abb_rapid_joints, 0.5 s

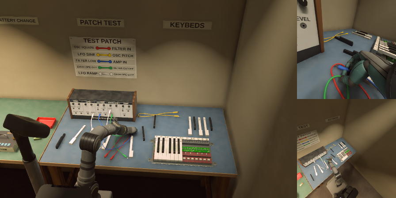R joints 22 13 9 111 -65 25 128, 552 -167 2, 53 11 -84, 21 -98 1, 3, tips 14 28 91, 15 50 92, 5 37 62. Torso joints 378. Base. Camera -794 -384 1244, 81 6 -58, 7 -100 0
MoveAbsJ [22.1,13.2,9.3,110.7,-65.1,25.2,128.4], vmax, fine, tool0;
g_MoveTo 2.7;
Set_thumb [14.3,28.1,90.8];
Set_index [15.0,50.2,92.1];
Set_middle [4.8,36.6,62.0];
Set_torso [377.6];
Set_base [0.0,0.0,0.0];

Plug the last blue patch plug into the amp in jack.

MoveAbsJ [22.1,13.3,9.2,110.7,-65.4,25.0,128.6], vmax, fine, tool0;
g_MoveTo 0.1;
Set_thumb [16.8,45.8,81.2];
Set_index [19.4,31.3,81.1];
Set_middle [4.8,36.6,59.9];
